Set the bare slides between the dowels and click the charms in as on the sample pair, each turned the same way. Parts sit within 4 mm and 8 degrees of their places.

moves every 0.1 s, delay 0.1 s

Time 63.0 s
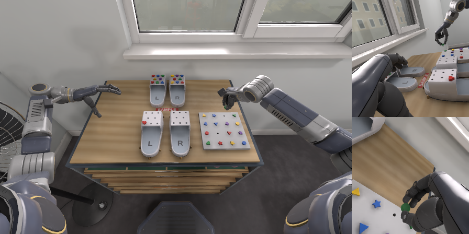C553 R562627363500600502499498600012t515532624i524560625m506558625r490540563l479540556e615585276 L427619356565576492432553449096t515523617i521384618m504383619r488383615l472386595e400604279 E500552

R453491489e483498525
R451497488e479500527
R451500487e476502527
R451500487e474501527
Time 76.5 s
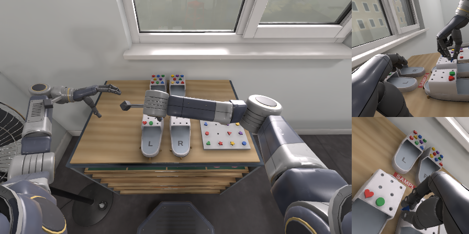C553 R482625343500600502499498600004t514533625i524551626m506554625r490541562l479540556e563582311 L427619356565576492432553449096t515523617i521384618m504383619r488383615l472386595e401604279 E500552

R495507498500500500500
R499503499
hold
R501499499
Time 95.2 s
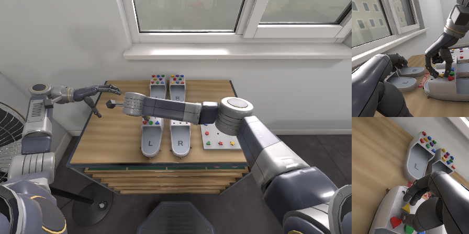C553 R468634352500600501509499600019t515530625i524563625m506564625r490540566l479539560e544584311 L427619356565576492432553449096t515523617i521384618m504383619r488383615l472386595e401604279 E500552

Rt500507500i500494500m500495500
Rt500507500i499494500m500495500
Rt500507499i500494500m500495500
Rt500502499i500494500m500494500
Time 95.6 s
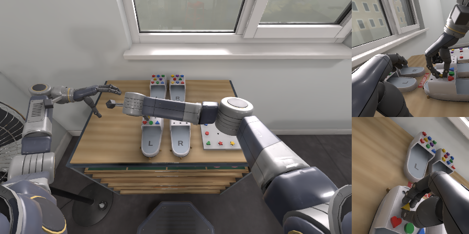C553 R468634352500600501509499600007t515535626i524556626m506558626r490540566l479539560e544584311 L427619356565576492432553449096t515523617i521384618m504383619r488383615l472386595e401604279 E500552

Rt501507498i500497499m500498499
Rr500500498l500500498
R501500499501499500500r500500497
R501500499501496500500i499499499l500500497
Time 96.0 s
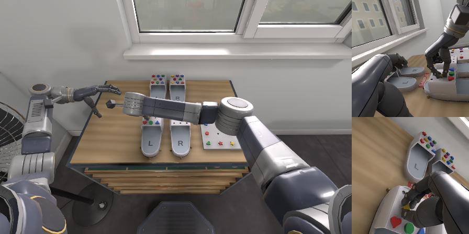C553 R468634352500600501508499600005t515536625i525555626m506556626r490540565l479539559e544584311 L427619356565576492432553449096t515523617i521384618m504383619r488383615l472386595e401604279 E500552

R502499500500494500500m500498499r500501498
R502499500500493500500e507497502
R501499500500495500500
hold
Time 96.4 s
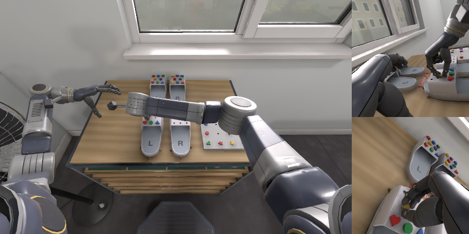C553 R468634352500600502500498600005t515536625i524555626m506557626r490541563l479539557e546583311 L427619356565576492432553449096t515523617i521384618m504383619r488383615l472386595e401604279 E500552

hold
Rt500505498r500500499
Rt500502500i500499500m500499500r500500499
Rt500499500i500501500m500501500r500500501
Rt500498500i500503500m500503500r500500501
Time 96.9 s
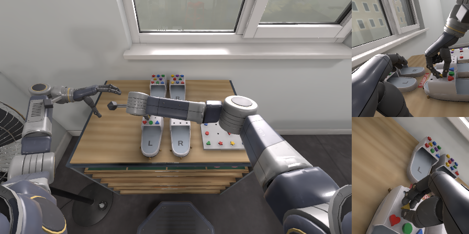C553 R468634352500600501499499600006t515535625i524555626m506556626r491541562l479539556e547583312 L427619356565576492432553449096t515523617i521384618m504383619r488383615l472386595e401604279 E500552

Rt500497500i500504500m500504500
Rt500496500i500505500m500505500
Rt500495499i500506500m500505500r500500501l500500501
R501499498t500497499r500500502l500500502
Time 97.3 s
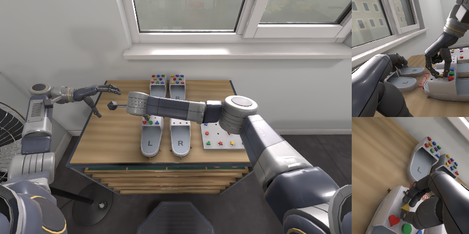C553 R468634352500600501499499600014t515532625i524560626m506561626r491541563l479539557e547583311 L427619356565576492432553449096t515523617i521384618m504383619r488383615l472386595e401604279 E500552

Rt500499499
Rr499500502l500500502
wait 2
R501493499
R501487501
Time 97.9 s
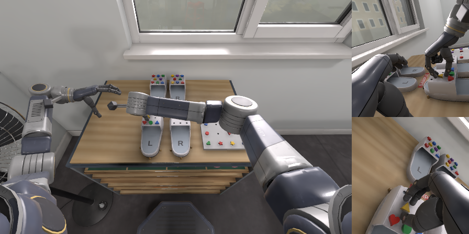C553 R468634352500600501499499600019t515530624i524564626m506564626r490541566l479539559e547583312 L427619356565576492432553449096t515523617i521384618m504383619r488383615l472386595e401604279 E500552

R501490508
R501498514
R501506511
R501511504
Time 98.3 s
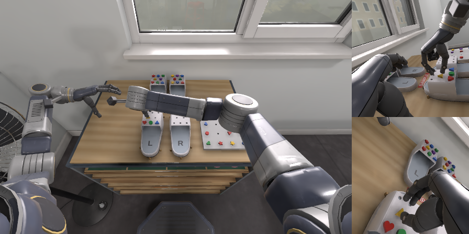C553 R468631355500600501499499600019t515530624i524564626m506564626r490541566l479539559e546581312 L427619356565576492432553449096t515523617i521384618m504383619r488383615l472386595e401604279 E500552

R501513499
R502517498500501500500
R502517499t500500501
Rt501500501
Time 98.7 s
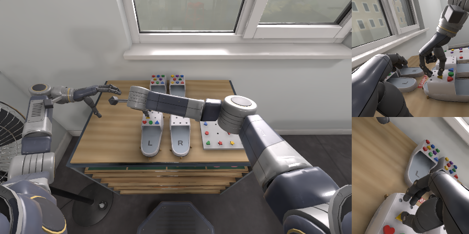C553 R467633357499600502499498600018t514531624i524564626m506564626r490541566l478539559e546583313 L427619357565576492432553449096t515523617i521384618m504383619r488383615l472386595e401604280 E500552

hold
hold
R503507499t502498501i500502500m500502500e501500500
R505497499t502497502e503494502
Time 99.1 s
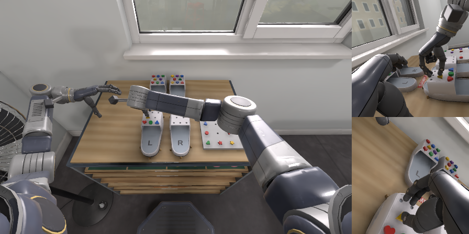C553 R467632357499600501499499600018t514530624i524564626m506564626r490541566l478539559e545583313 L427619357565576492432553449096t515523617i521384618m504383619r488383615l472386595e401604280 E500552

R513485498t502496501
R524474494
R538478491501499500500t500500499
R548490490501498500500e547501498
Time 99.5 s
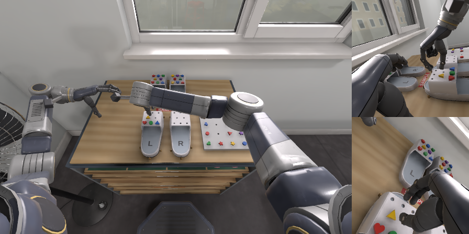C553 R473627355500600501500499600023t516527625i524566626m506566626r490541566l478539559e552580312 L427619356565576492432553449096t515523617i521384618m504383619r488383615l472386595e401604278 E500552

R552498491500498500500t499501500e552504493
R552501491500498500500e552506488
R552502491e550506484
R552502491500498500500e549505480
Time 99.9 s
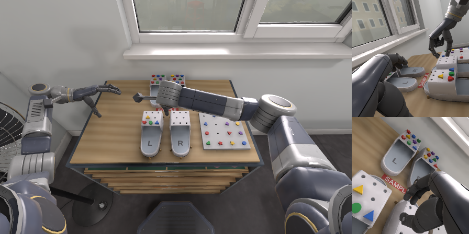C553 R494625352499600502497498600023t516528625i524566626m506566626r490541566l478539559e573581310 L427619356565576492432553449096t515523617i521384618m504383619r488383615l472386595e401604279 E500552

R552501490e548504476
R552501490499498499500e546503472
R552502491e544502468
R552502491500499500500e543502463
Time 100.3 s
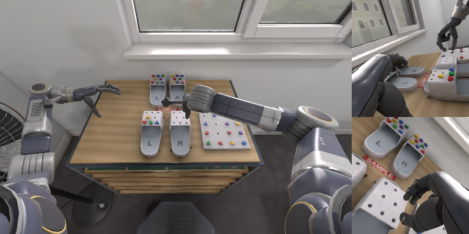C553 R516625348500600502494498600023t516528625i524566626m506566626r490541566l478539559e594583299 L427618356565576492432553449096t515523617i521384618m504383619r488383615l472386595e401604279 E500552

R552502490500498500500e539501460
R552501491e536500457
R552501491499498500500e532498455
R552502491e528497453
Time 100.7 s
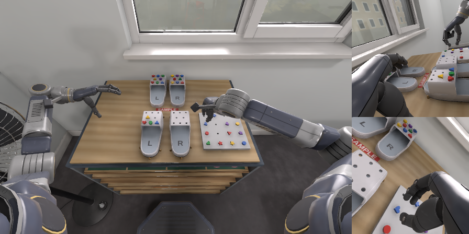C553 R539626344500600502492498600023t516528625i524566626m506566626r490541566l478539559e612584281 L427619356565576492432553449096t515523617i521384618m504383619r488383615l472386595e400604279 E500552

R552502491500499500500e524496452
R552502491500498500500e520494452
R551503491500498500500e515494454
R550506491e510496457
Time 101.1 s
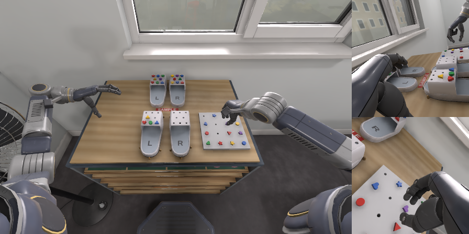C553 R561627341499600502489498599023t516528625i524566626m506566626r490541566l478539559e623582260 L427619356565576492432553449096t515523617i521384618m504383619r488383615l472386595e400604279 E500552

R541517492500499500500e504502466
R530527494500498500500
R517528497
R506524498
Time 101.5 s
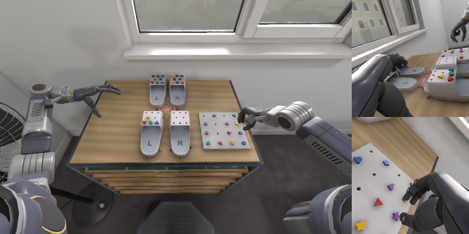C553 R579634338499600502487498599023t516528625i524566626m506566626r490541566l478539559e625583244 L427619356565576492432553449096t515523617i521384618m504383619r488383615l472386595e400604279 E500552

R501514499
hold
hold
hold
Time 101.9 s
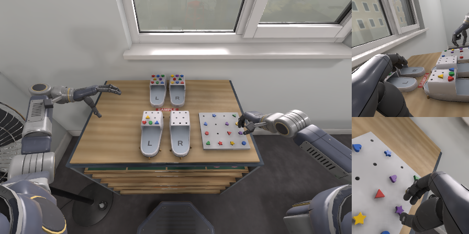C553 R581641337499600502487498599023t515528625i524566626m506566626r490541566l478539559e624587242 L427619356565576492432553449096t515523617i521384618m504383619r488383615l472386595e400604279 E500552

hold
R499499499
hold
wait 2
R499506499500500499500
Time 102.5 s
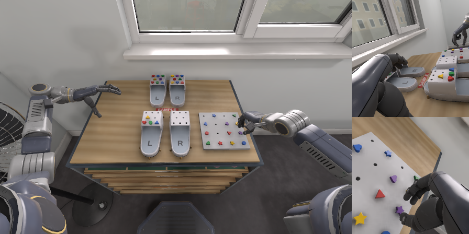C553 R580641337499600502487498599023t515528625i524566626m506566626r490541566l478539559e624587242 L427619356565576492432553449096t515523617i521384618m504383619r488383615l472386595e400604279 E500552

R499512499
R499513499
R500510499
R500508499
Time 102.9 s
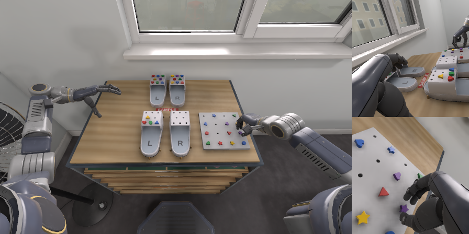C553 R580646337500600501487499599023t515528625i524566626m506566626r490541566l478539559e623589242 L427619356565576492432553449096t515523617i521384618m504383619r488383615l472386595e400604279 E500552

R500506499
hold
R500502499
hold
hold
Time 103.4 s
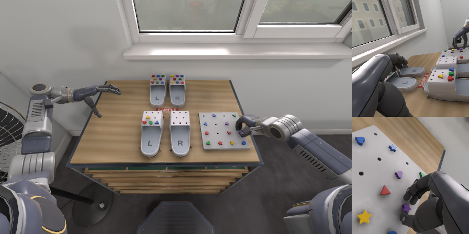C553 R580647338500600501487499599023t515528625i524566626m506566626r490541566l478539559e623590242 L427619357565576492432553449096t515523617i521384618m504383619r488383615l472386595e400604279 E500552

Rt500506500i500494500m500494500
hold
Rt500507500i499494500m500494500
Rt500508499i499494500m500494500
Rt500508499i500494500m500494500
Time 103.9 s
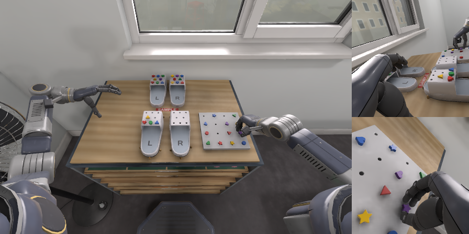C553 R580647338500600501487499599015t515530625i524560626m506560626r490541566l478539559e623590243 L427619357565576492432553449096t515523617i521384618m504383619r488383615l472386595e401604280 E500552

Rt500504499i500497500m500498499
Rt500508498i500499499m500498498r500500499l500500499
Rr500500498l500500498
R501500499r500500497
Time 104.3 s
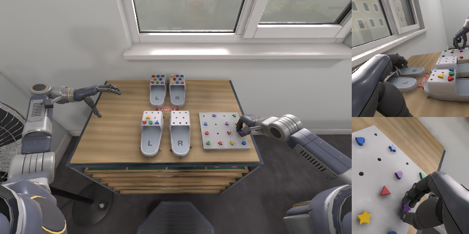C553 R580647338500600501487499599012t515531626i524557626m507559626r490541566l478539559e623590242 L427619357565576492432553449096t515523617i521384618m504383619r488383615l472386595e401604279 E500552

R501496499i499498499l501500498
R500494500
R500495499
hold
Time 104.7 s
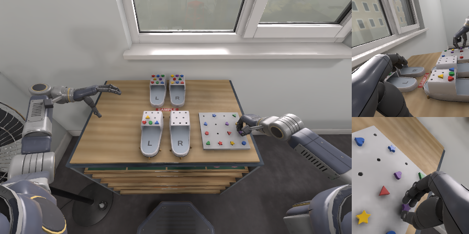C553 R580646337500600501487499599012t515532625i524558626m507560626r490540563l479539557e623590242 L427619356565576492432553449096t515523617i521384618m504383619r488383615l472386595e400604279 E500552

hold
hold
R500494500e502494504
R500488499e503491504
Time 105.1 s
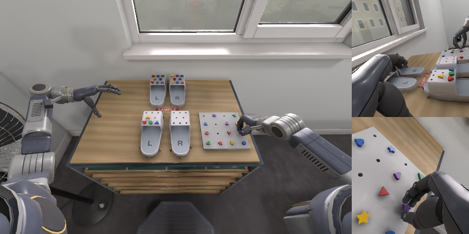C553 R580645337500600501487499599012t515532625i524559626m507560626r490540563l479539557e623590242 L427619356565576492432553449096t515523617i521384618m504383619r488383615l472386595e400604279 E500552

R500480499e504488504
R499473499
R491464500500501500500t501506498r500501499l500500499
R481461501500502500500
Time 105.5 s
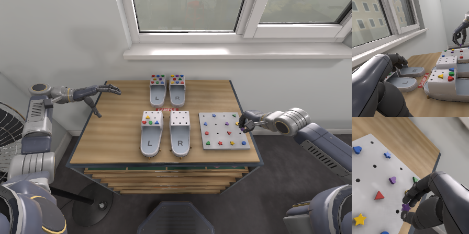C553 R580637337500600502487498599012t515532625i524559626m507560626r490540563l479539557e625585243 L427619356565576492432553449096t515523617i521384618m504383619r488383615l472386595e400604279 E500552

R466471504500502500500e500488532
R454484506500502500500e494494544
R448493507500502500500e488501550
R447498506500502500500e482505551
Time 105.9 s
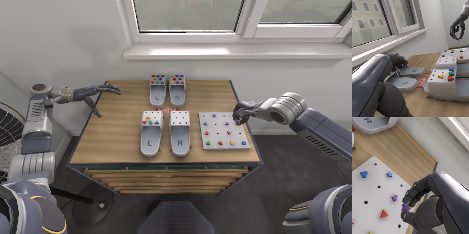C553 R566625339500600502490498599012t515532625i524559626m507560626r490541562l479539556e624580256 L427619356565576492432553449096t515523617i521384618m504383619r488383615l472386595e400604279 E500552

R447500505500502500500e477505552
R448499506500502500500e472505551
R448499506500502500500e467504550
R447499506500502500500e462502548
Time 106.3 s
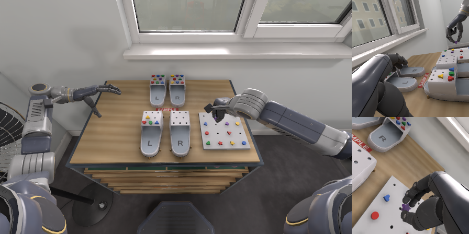C553 R543624342500600501493499600012t515532625i524559626m507560626r490541562l478539556e615582278 L427619356565576492432553449096t515523617i521384618m504383619r488383615l472386595e400604279 E500552

R447499506e459501544
R447499506501502500500e456500540
R448499506501502500500e452498536
R447499505500502500500e451498531
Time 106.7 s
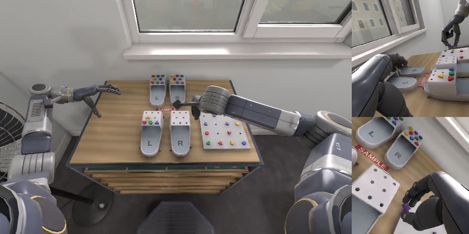C553 R520624345501600501496499600012t515533625i524559626m507560626r490541562l478539556e598582297 L427619356565576492432553449096t515523617i521384618m504383619r488383615l472386595e401604279 E500552

R447499505500502501500e449498526
R448499506e449497521
R449499506501501500500e450497516
R452499505e450496512
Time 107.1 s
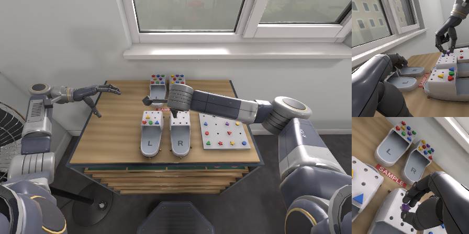C553 R497624348500600501498499600012t515533625i524559626m507560626r490541562l479539556e576581309 L427619356565576492432553449096t515523617i521384618m504383619r488383615l472386595e401604279 E500552

R460501504500501500500e459497507
R469503503e469499503
R481506502e480501501
R490508500e490504499
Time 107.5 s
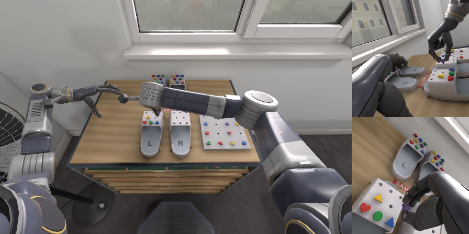C553 R479625351501600501500499600012t515533625i524559626m507560626r490541562l479539556e558579313 L427619356565576492432553449096t515523617i521384618m504383619r488383615l472386595e401604279 E500552

R497506500e496503499
hold
hold
hold
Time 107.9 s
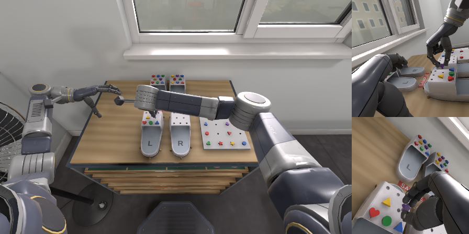C553 R476628351501600501500499600012t515533625i524559626m507560626r490541562l478539556e555580313 L427619356565576492432553449096t515523617i521384618m504383619r488383615l472386595e401604279 E500552

hold
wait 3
R501505499
R501510499
R501510500
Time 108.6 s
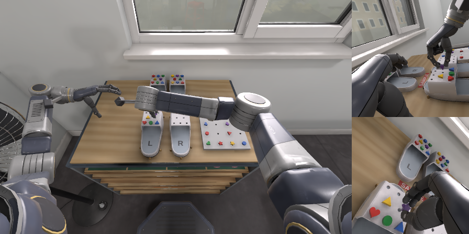C553 R476629351501600501500499600012t515533625i524559626m507560626r490541562l479539556e555581312 L427619356565576492432553449096t515523617i521384618m504383619r488383615l472386595e401604279 E500552

R501507500
R501507499
R501506498
R501503499i500497499m499496498
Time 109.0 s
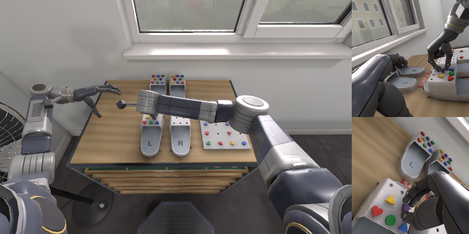C553 R476633352501600501500499600012t515533625i524559626m507560626r490541562l478539556e555583312 L427619356565576492432553449096t515523617i521384618m504383619r488383615l472386595e401604279 E500552

hold
hold
R501499499t500504499m500497499
Rt500501500i500499500m500499500
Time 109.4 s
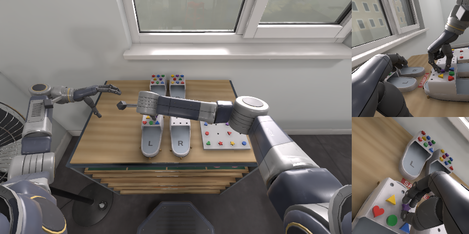C553 R476634352501600501500499600011t515532625i524558626m506559625r490541562l478539556e555583312 L427619356565576492432553449096t515523617i521384618m504383619r488383615l472386595e401604279 E500552

Rt500499500i500501500m500501500
Rt500498500i500503500m500503500
Rt500497500i500504500m500504500
hold
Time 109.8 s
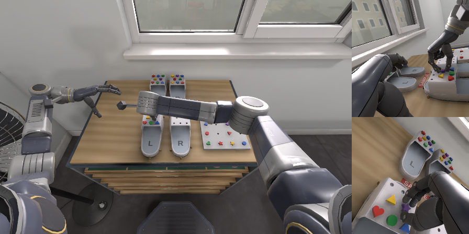C553 R476634352501600501500499600015t515530625i524560626m506561625r490541562l478539556e555583312 L427619356565576492432553449096t515523617i521384618m504383619r488383615l472386595e401604279 E500552

Rt500499500i500503500r500500501l500500501
Rt500501500r500500502l500500502
Ri499501500r500499503
Rr500499503l500500502
hold
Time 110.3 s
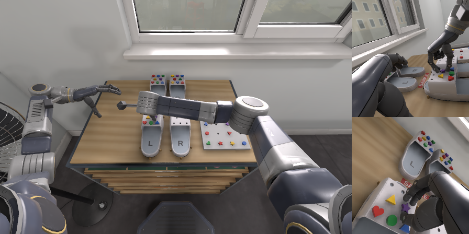C553 R476634352501600501500499600019t515529625i524564626m506563626r490541564l478539557e555583312 L427619356565576492432553449096t515523617i521384618m504383619r488383615l472386595e401604279 E500552

Rl501500501
Rl501500501
R501498499
R501493499
R501488501
R501491508
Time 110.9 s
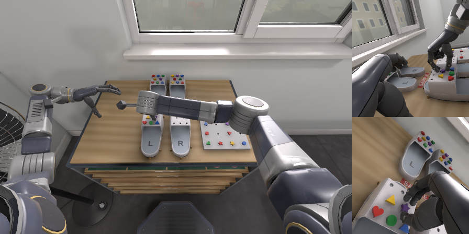C553 R476632352501600501500499600019t515530625i523564626m506563626r490540566l479539559e555583312 L427619356565576492432553449096t515523617i521384618m504383619r488383615l472386595e401604279 E500552

R501499515500500501500e499496501
R501507511
R502512504
R501513499
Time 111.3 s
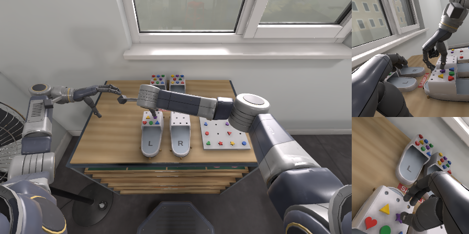C553 R476632356500600501500499600019t515530625i523564626m506563626r490540566l479539559e554582312 L427619356565576492432553449096t515523617i521384618m504383619r488383615l472386595e401604279 E500552

R502516498t500501499
R502517499
R502517500500500499500t501500500
hold
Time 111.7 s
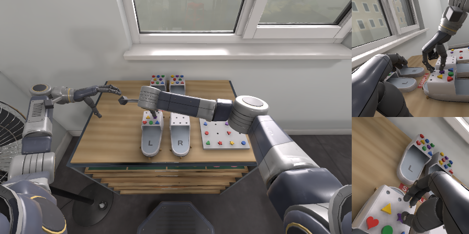C553 R476633358499600501500499600018t514531624i523564626m506563626r490540566l479539559e554583313 L427619357565576492432553449096t515523617i521384618m504383619r488383615l472386595e401604280 E500552

R503516500t502500501
R503514500t503498501i500502500m500502500
R504506500
R506496499t503497502
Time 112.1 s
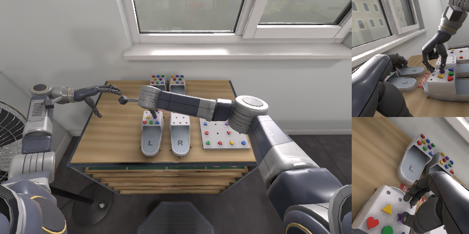C553 R475633358499600501499499600019t514530623i523564626m506564626r490540566l479539559e554583313 L427619357565576492432553449096t515523617i521384618m504383619r488383615l472386595e401604280 E500552

R513484493e513492502
R524474486e524489502
R537479479t499501500e536495498
R545492475t499501499e543503492
